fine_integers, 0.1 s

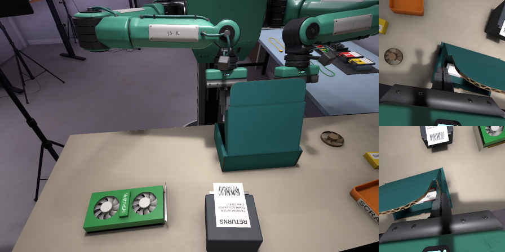R 580 -79 173, 37 0 -93, -8 -100 -4, 2. L 582 126 169, 37 1 -93, 9 -100 3, 2. Base. Camera 1067 -213 556, -74 4 -67, 7 100 -3
57977,-7890,17268,-30629,1323,-5896,201,58166,12615,16876,30728,1527,5913,203,0,0,0

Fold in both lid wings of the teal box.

56094,-7931,15071,-29650,1305,-9056,0,56352,12707,14475,29836,1494,9154,10,-6,-16,0
